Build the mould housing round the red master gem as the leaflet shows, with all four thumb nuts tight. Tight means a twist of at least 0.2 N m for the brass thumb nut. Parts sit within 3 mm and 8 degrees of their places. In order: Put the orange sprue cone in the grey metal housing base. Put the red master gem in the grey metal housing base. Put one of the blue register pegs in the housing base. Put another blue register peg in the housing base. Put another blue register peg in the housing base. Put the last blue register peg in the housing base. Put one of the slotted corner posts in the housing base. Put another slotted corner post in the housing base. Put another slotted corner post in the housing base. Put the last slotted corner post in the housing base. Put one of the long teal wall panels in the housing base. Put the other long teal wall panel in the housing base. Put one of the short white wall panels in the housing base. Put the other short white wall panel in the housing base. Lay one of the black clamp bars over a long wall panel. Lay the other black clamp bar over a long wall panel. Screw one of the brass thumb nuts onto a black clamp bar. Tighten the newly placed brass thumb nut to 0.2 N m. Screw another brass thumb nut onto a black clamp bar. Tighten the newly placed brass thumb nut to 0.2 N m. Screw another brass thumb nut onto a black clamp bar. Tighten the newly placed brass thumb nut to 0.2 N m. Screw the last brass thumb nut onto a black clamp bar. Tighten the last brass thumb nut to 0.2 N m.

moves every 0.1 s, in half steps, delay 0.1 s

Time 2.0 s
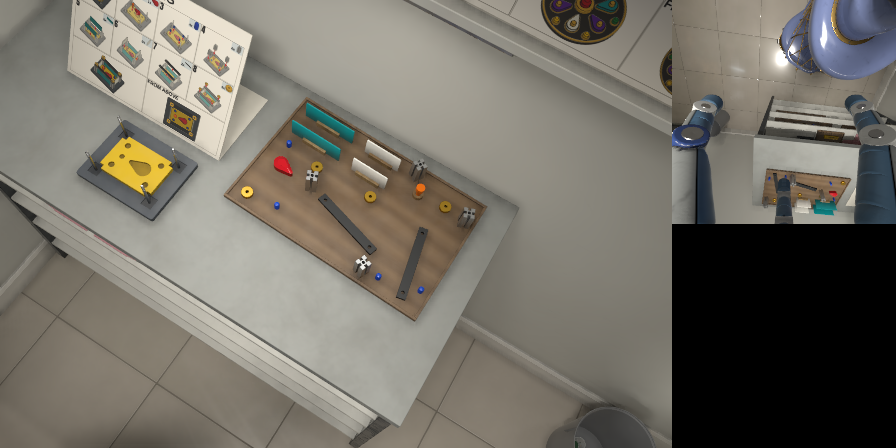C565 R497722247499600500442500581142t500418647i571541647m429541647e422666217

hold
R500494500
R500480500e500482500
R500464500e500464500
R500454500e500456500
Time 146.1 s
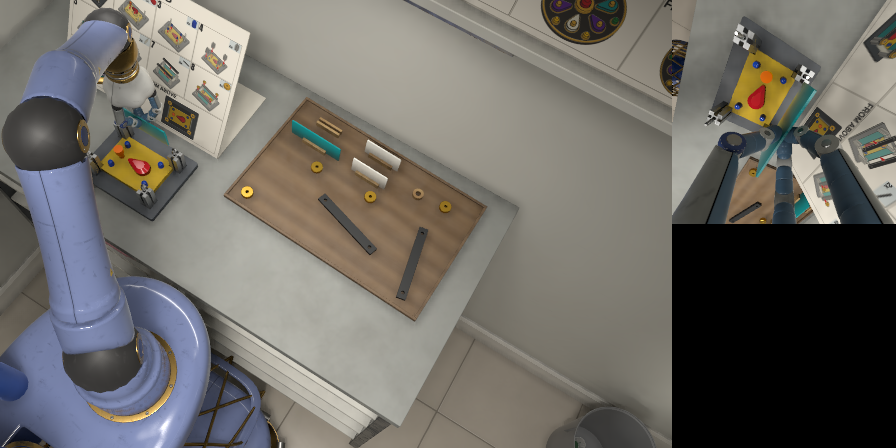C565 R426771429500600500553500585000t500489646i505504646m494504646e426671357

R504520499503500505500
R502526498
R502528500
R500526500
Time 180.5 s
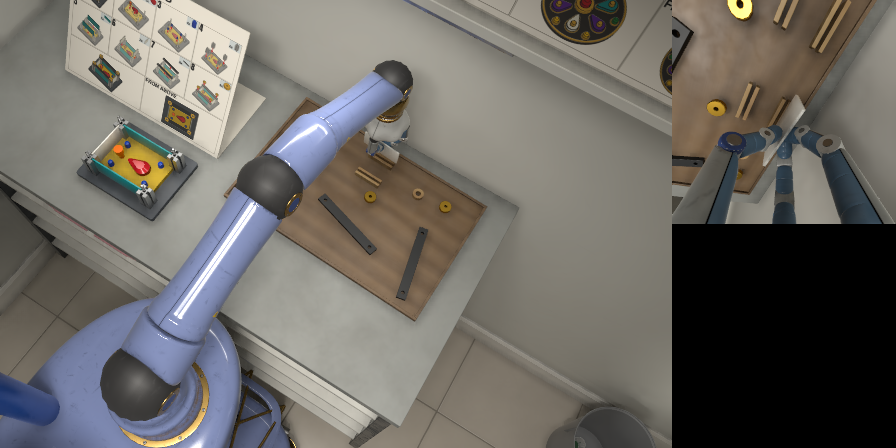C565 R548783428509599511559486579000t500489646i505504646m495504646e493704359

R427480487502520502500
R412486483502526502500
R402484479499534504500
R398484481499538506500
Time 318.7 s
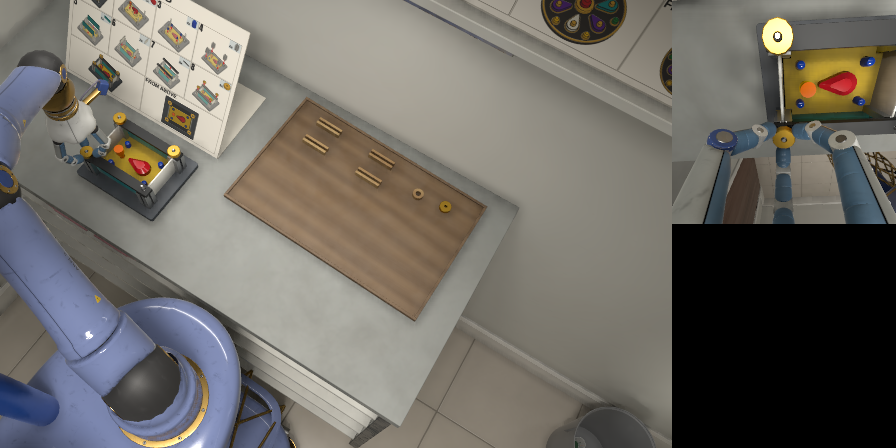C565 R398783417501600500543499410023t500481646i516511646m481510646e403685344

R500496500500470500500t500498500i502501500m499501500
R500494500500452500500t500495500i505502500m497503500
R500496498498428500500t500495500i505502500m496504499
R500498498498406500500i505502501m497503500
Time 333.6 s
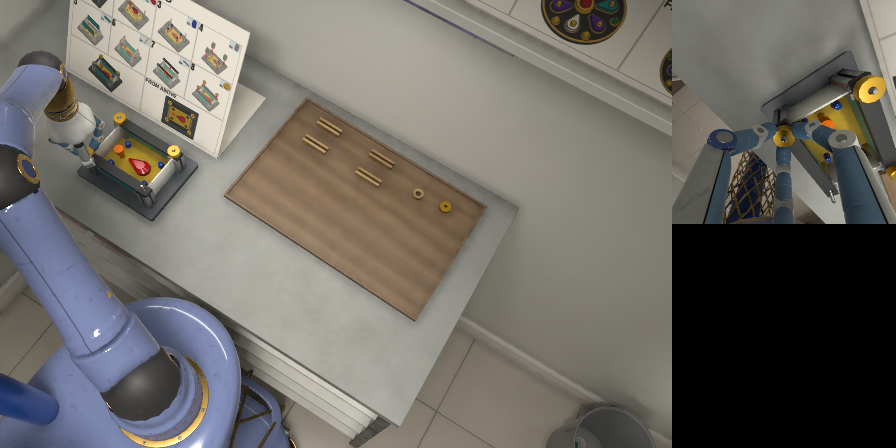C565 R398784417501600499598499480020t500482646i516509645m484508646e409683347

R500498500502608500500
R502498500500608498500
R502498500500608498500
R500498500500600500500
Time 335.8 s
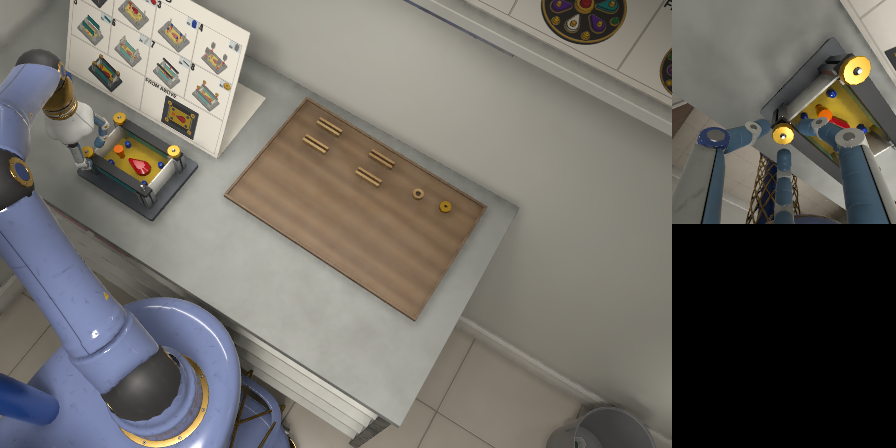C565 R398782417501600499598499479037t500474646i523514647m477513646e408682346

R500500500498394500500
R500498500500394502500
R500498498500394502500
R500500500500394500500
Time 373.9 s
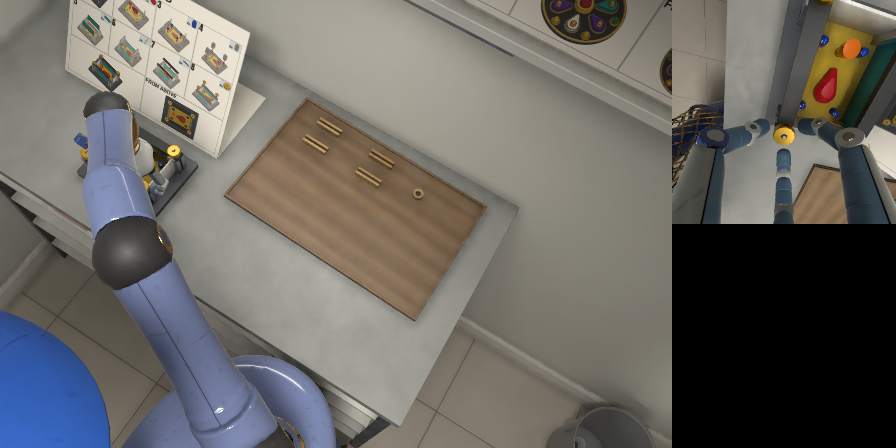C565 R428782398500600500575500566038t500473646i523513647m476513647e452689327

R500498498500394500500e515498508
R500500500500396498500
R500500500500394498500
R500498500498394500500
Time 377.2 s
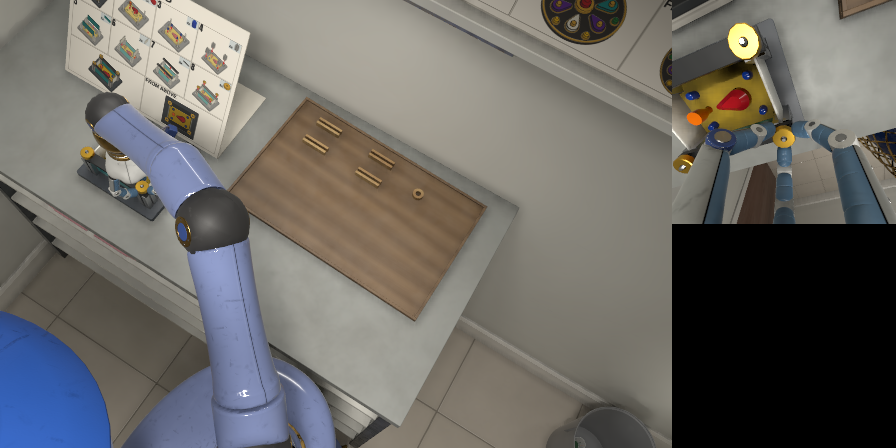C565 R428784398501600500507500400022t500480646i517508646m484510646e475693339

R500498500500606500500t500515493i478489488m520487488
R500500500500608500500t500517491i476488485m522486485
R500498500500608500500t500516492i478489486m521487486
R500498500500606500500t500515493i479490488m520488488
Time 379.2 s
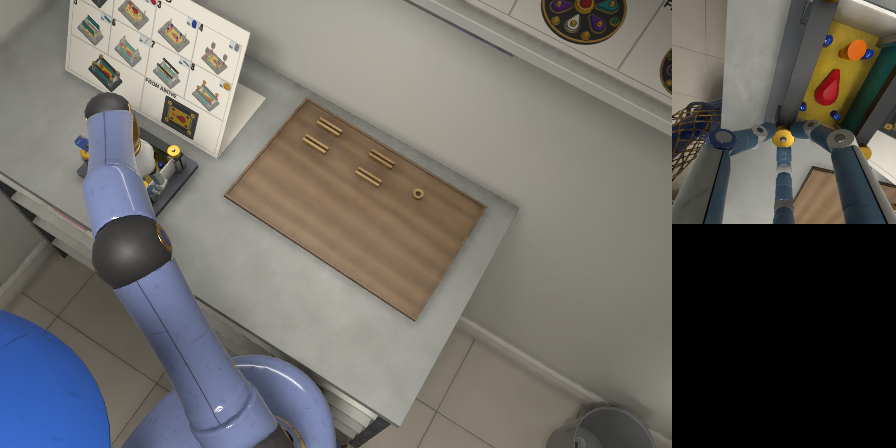C565 R428784399501600500573500569020t500481646i516508646m484509646e451690327

R500498500502608500500
R500498500500608500500e474512486
R500498500500608500500
R500498500502606500500
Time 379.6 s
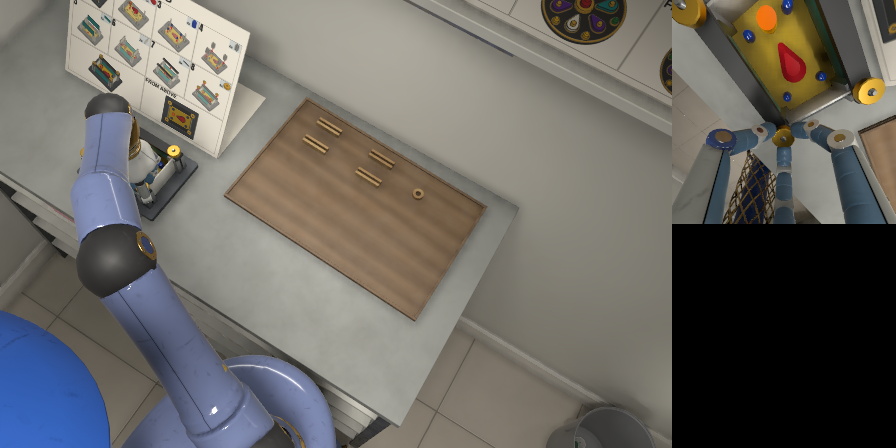C565 R428784398501600500600499493020t500481646i516508646m485509646e446692325

R500498500502608500500
R500498500500608500500
R500498500500600500500
R500498500500560500500
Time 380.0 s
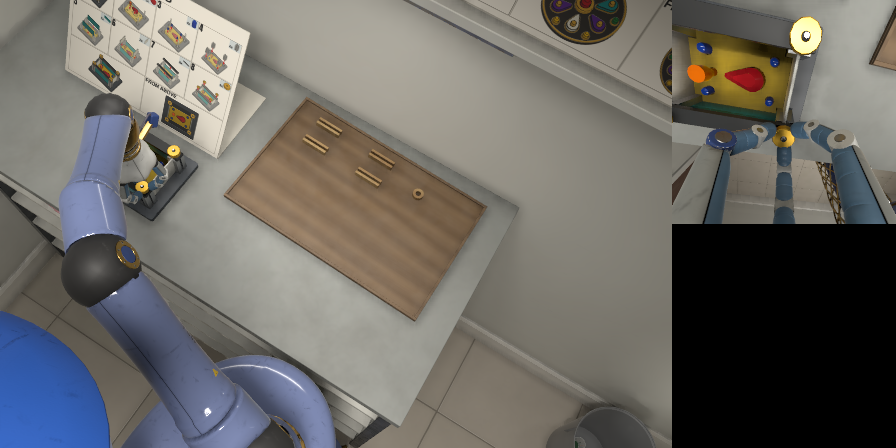C565 R428784398500600500554500416020t500481645i516508646m485509646e441695323

R500498500500522500500
Rt500511495i482492491m517489490
Rt500509496i484493492m515490491
Rt500508496i487494493m512492493
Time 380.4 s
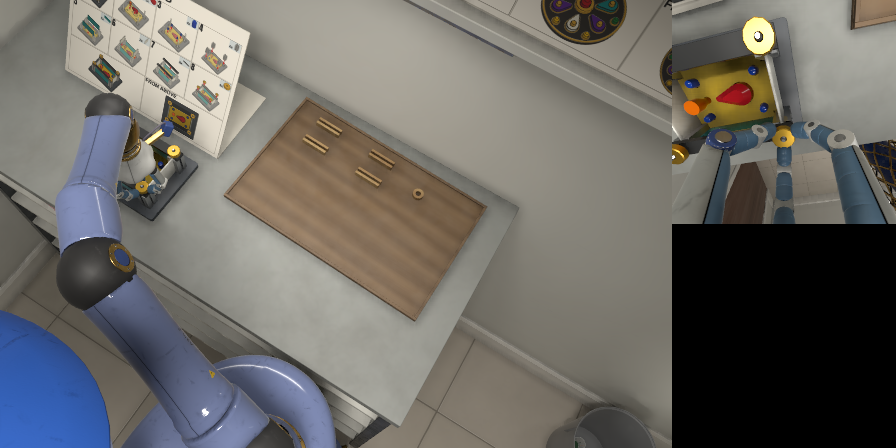C565 R428784398500600500528500404020t500481646i516508646m485509646e440696322

Rt500503499i495498498m504497498
R500498502500498500500t500499500i500500499m500501500
R500496502500494500500t500499500i501500500m499501500
R500496500500486500500t500498500i501500500m499500500
R500494500500472500500t500497500i501500500m499500500
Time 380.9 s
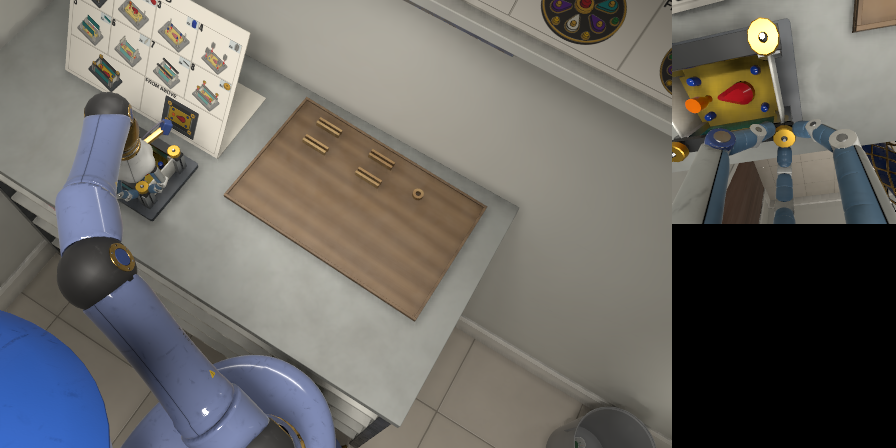C565 R427784399500600500531500405024t500480646i518510646m483511647e440696322

R500494500500454500500t500495500i505503499m495502499
R502496500500426500500i506504500m495503500
R502498500500404500500t500497501e514490504
R500498500500394500500t500498501i502502501
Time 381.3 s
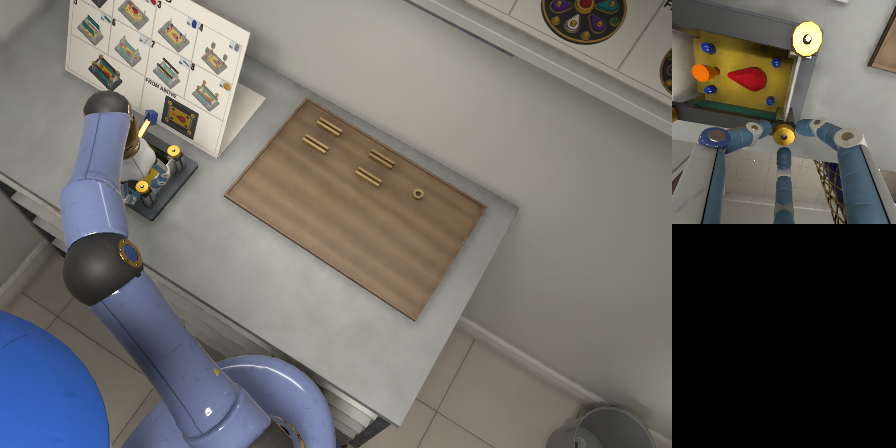C565 R428783399500600500570500429034t500475646i522512646m478513646e442694323

R500500500500394500500
R502500500500394500500
R500498498500392500500
R498498498500392500500
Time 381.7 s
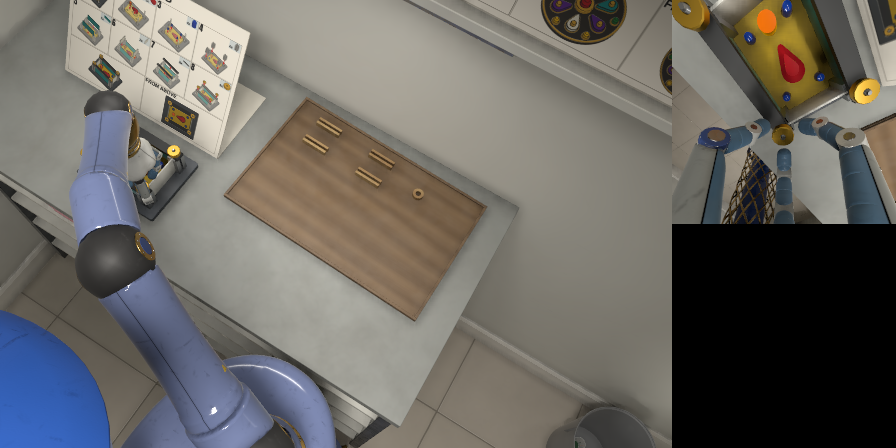C565 R428783399501600500600499493037t500474647i524514647m477513647e446692325

R500500500500394500500
R502500502500394500500
R500498500500392500500
R500498500500392500500
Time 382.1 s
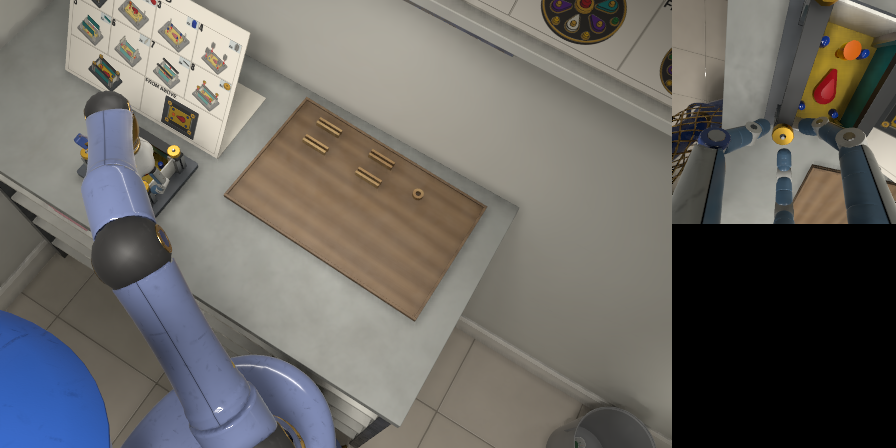C565 R428783399500600500565500576037t500474647i524514647m477513647e452690327

R500500500500394498500
R500500500498394498500
R500498500498394500500e517500509
R502498500500394500500
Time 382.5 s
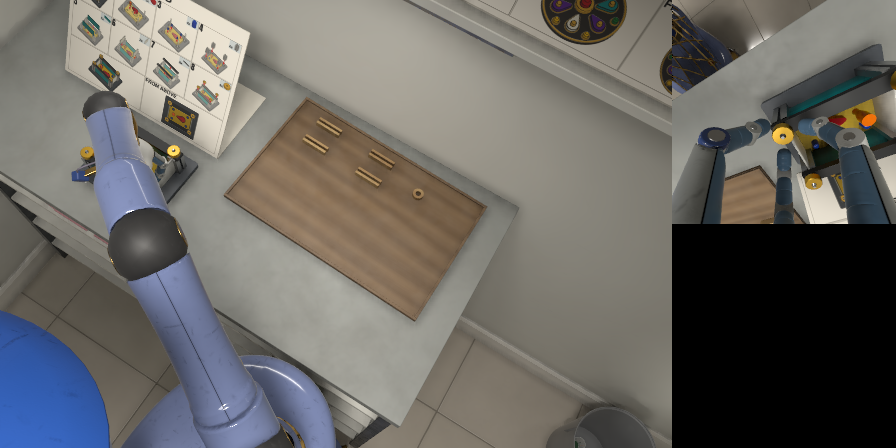C565 R428783399501600500490500599037t500474647i524514647m477513647e456689330

R500500498500392500500
R500500498498394500500
R500500500500394500500
R500498500500392500500
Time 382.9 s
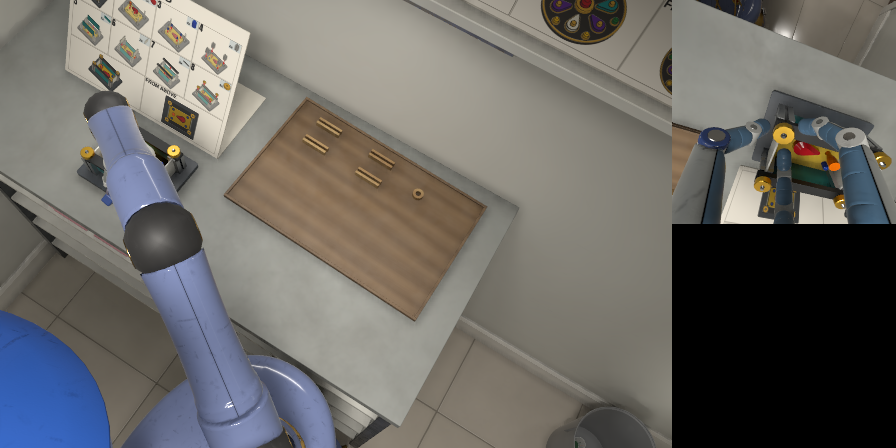C565 R428783399501600500420500560037t500474647i524514647m477513647e461688332

R500498500500394500500
R500500500500394500500
R500500500500392500500
R500500500500394498500
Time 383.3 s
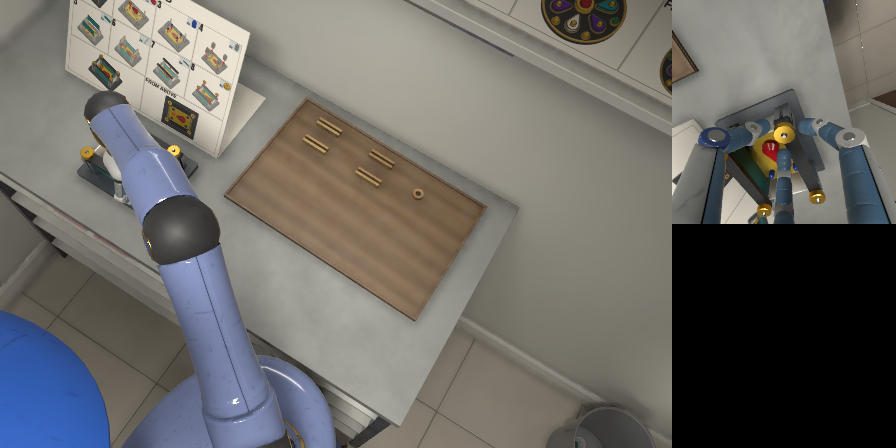C565 R427783399500600500402500482037t500474647i524514647m477513647e466689334

R500500500500394498500
R500500498500394500500
R502500498500394500500
R500498500500392500500
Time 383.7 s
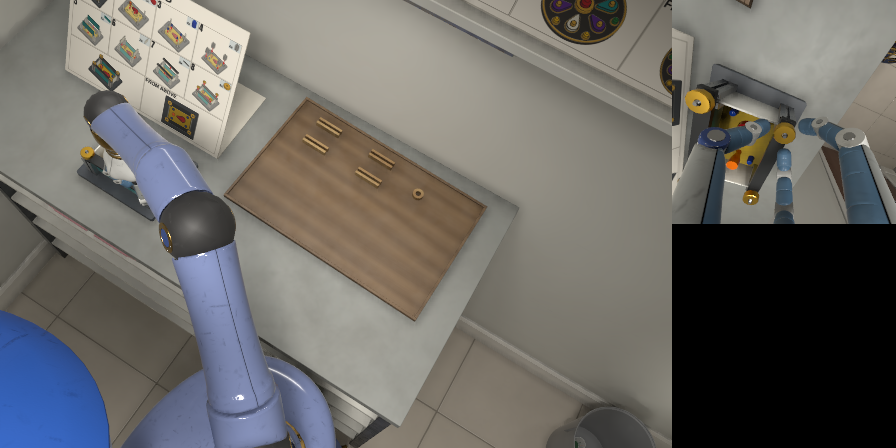C565 R428783399501600500446500416037t500474647i523514647m477513647e471690337

R500498500500392500500
R500500500500394500500e515508508
R500500500500400500500
R500500500500438500500
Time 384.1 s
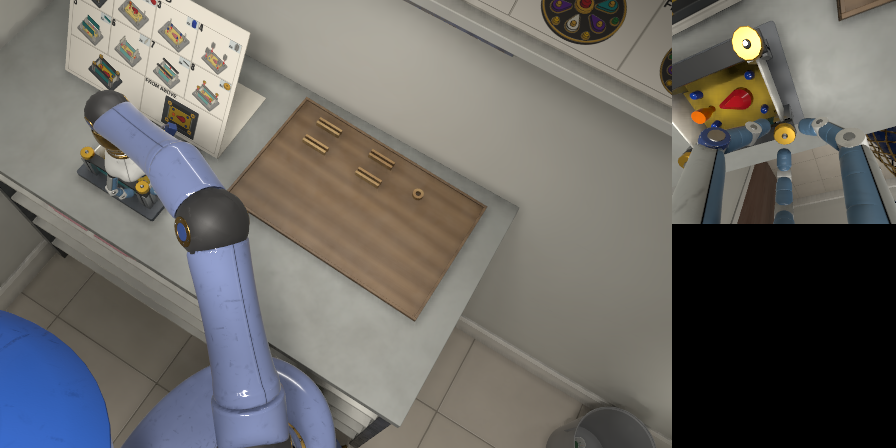C565 R427783399501600500525500403037t500474647i523514647m477513647e475692339

hold
R500500498500498500500
hold
Rt500503500i497498500m502498500
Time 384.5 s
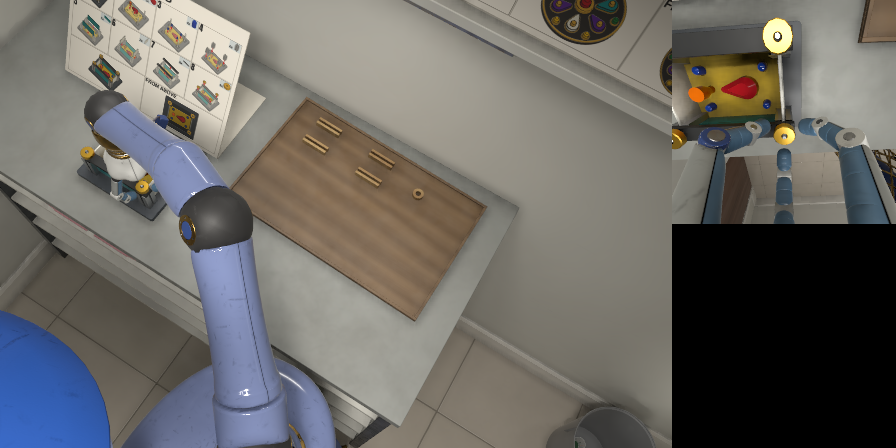C565 R428783399501600500542500409037t500474647i523514647m477513647e477693340

R500502500t500505500i495497500m504497500
R500504500t500505500m504497500
R500504498500502500500t500505500i495497500m505498500
R500504498500506500500t500501499i498499499m502499499
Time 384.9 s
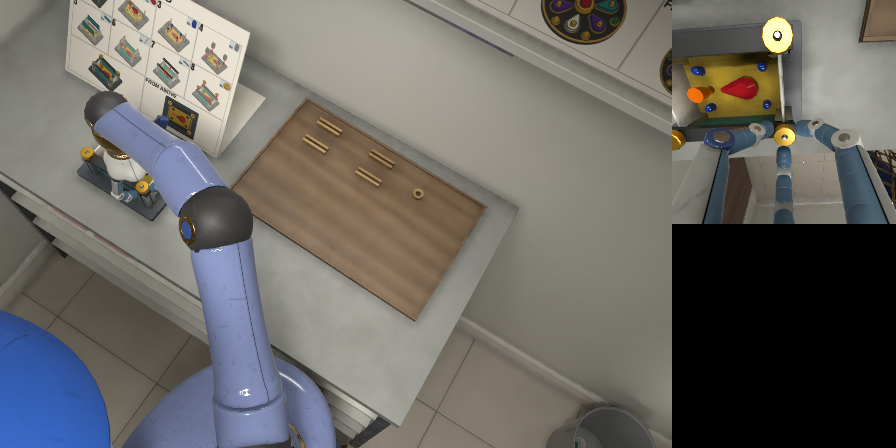C565 R428783399501600500541500409029t500478647i520512647m480511647e477693340

R500502500500518500500t500508497i490494496m510495496
R500502500500536500500t500514493i482490490m517490490
R500500500500566500500t500515493i481489489m518489490
R500498500500594500500m516490491
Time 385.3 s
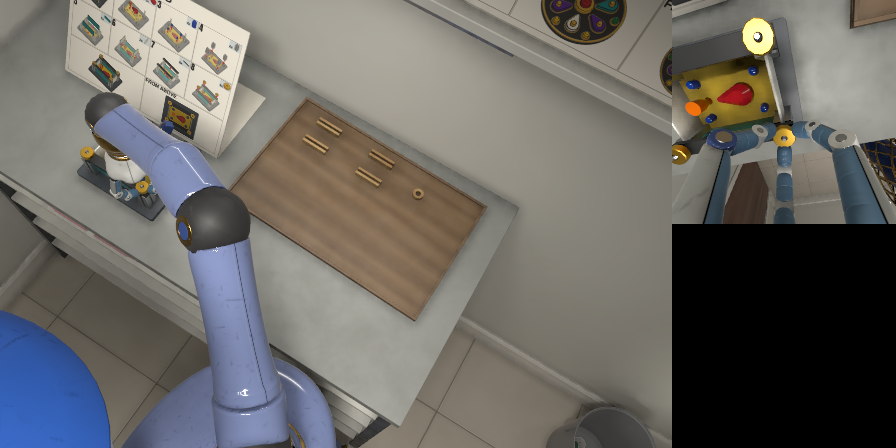C565 R428784398501600500521500402021t500482645i516509646m485510645e476693340

R500498500500606500500t500515493i480489488m518489489
R500498498500608500500t500517492i477489487m520488488
R500498498500610500500t500519491i475488485m522486486
R500498500500610500500t500518491i476488485m521487486
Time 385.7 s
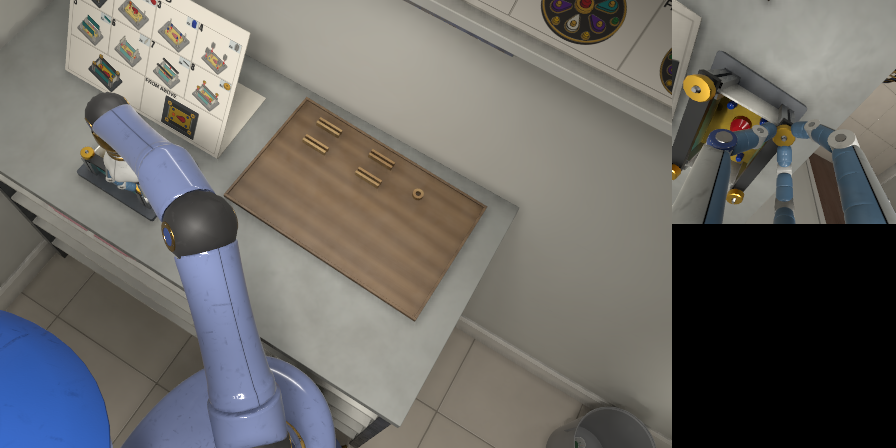C565 R428784398501600500443500418020t500482646i516509646m485509645e472691338

R500498500500608500500i477488486m521487487
R500498500500608500500t500517492i479488487m520488488
R500498500500608500500
R500498500500608500500t500516492i479489488m519488488
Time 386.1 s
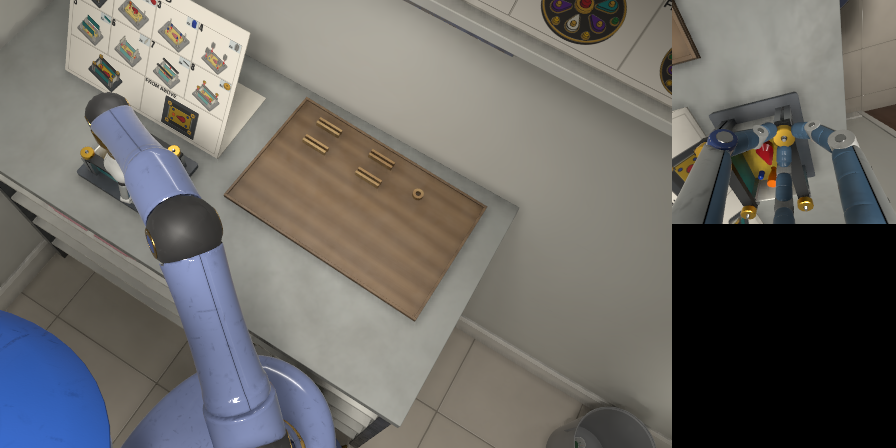C565 R428784399501600500401501487020t500482646i516509646m485509645e467690335

R500500500500608500500i480490488m518489489
R500498500500610500500t500515493i481490489e472496484
R500498500502610500500m518489490
R500500500502610500500i481490489m517489490
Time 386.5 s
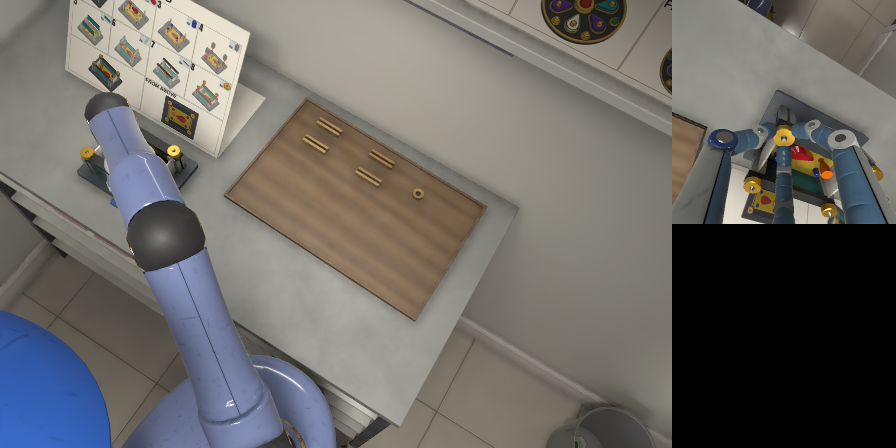C565 R428784399501600500424501565020t500482646i516509646m485509645e462689332

R500498500500608502500
R500498500500608502500
R500500500500608500500t500514493i482491490m517490490
R500500500500608500500
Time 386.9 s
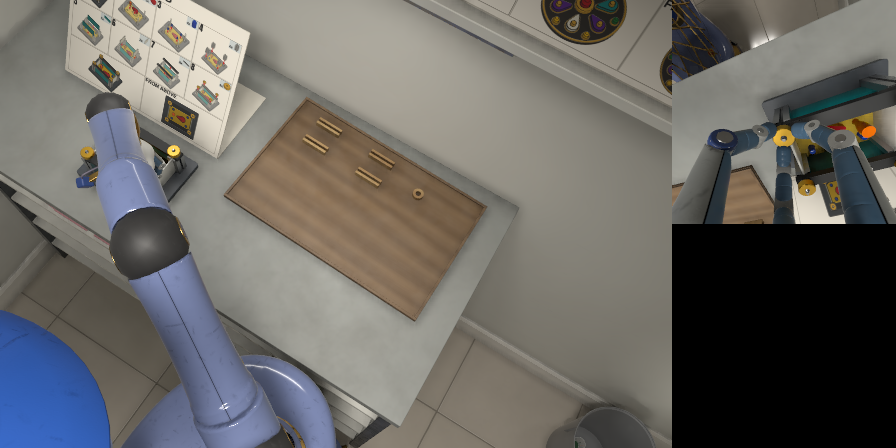C565 R428784398500600500497500600020t500482646i516509646m484509645e457689330

R500498500500610500500
R500498500500608500500
R500500500502608500500
R500498500502608500500
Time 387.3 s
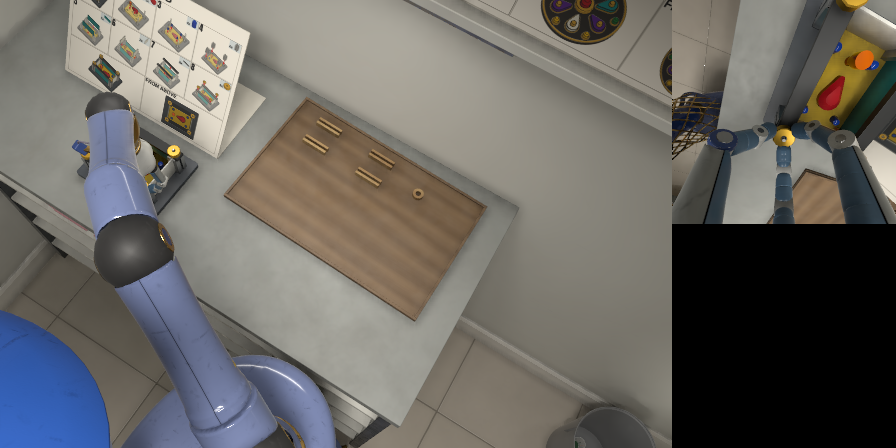C565 R428784398500600499572500569020t500482646i515509646m484509645e452690328

R500498500500608500500
R500500500500608500500e472512486
R500498500500610500500
R500498500500608500500
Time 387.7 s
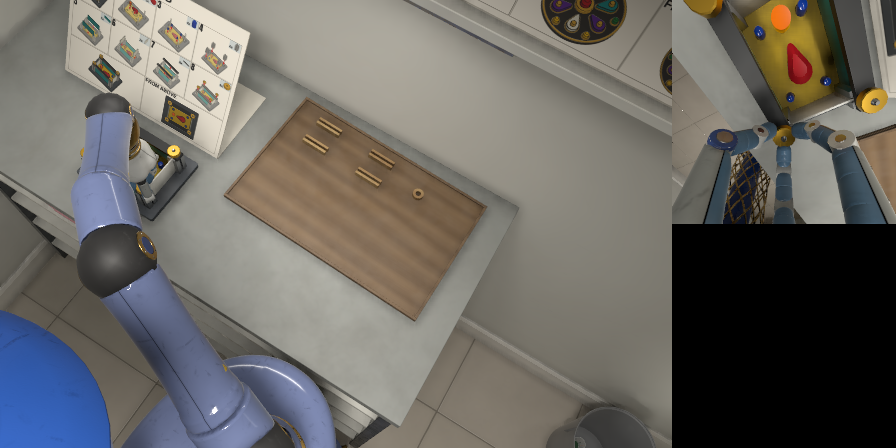C565 R427784398500600500600500493020t500482646i516509646m484509645e447692325

R500500500500608500500
R500498500500608498500
R500498500500608498500
R500500500502602500500
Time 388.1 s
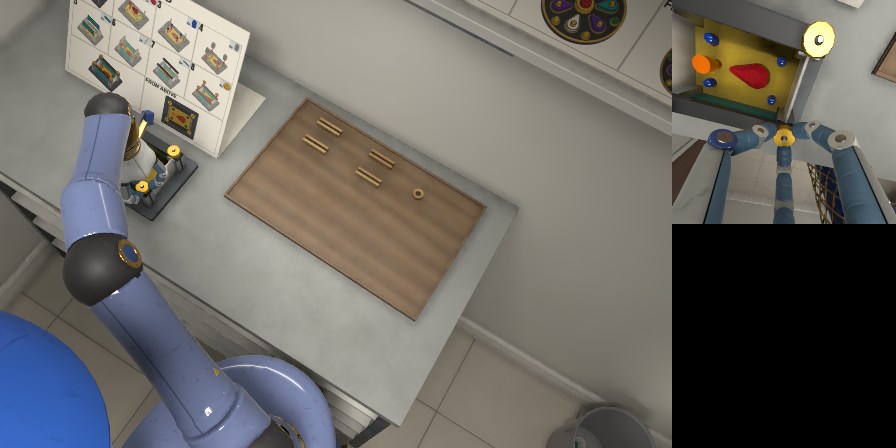C565 R427784399501600500562499422020t500482646i516510646m484509645e442694323

R500498498502564500500
hold
hold
Rt500509496i487493494m512493494
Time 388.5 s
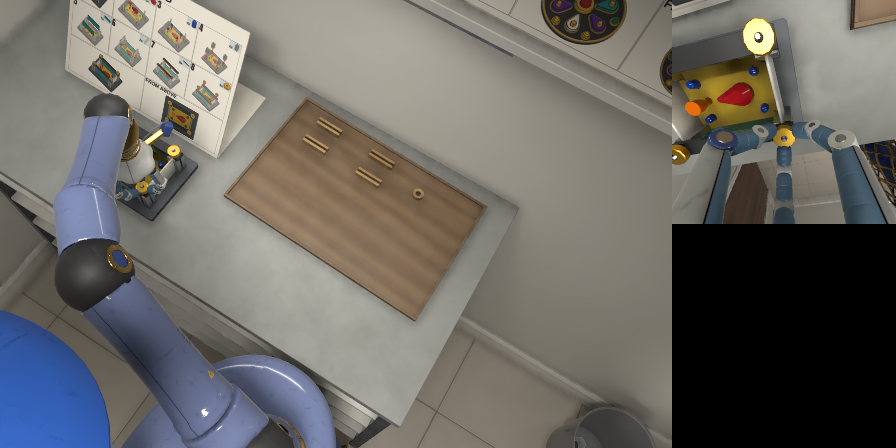C565 R427784398501600500528500404020t500482646i516509646m484509645e439696322

hold
hold
Ri487493493m511493494
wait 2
Rt500505498i493497497m506497497
Rt500501500i500500501m501500500
R502496498500494500500t500499500i501500500m499500500
R502496498500486500500t500498500i501501500m499501500
R502496500500472500500t500498499i502501499m498501499
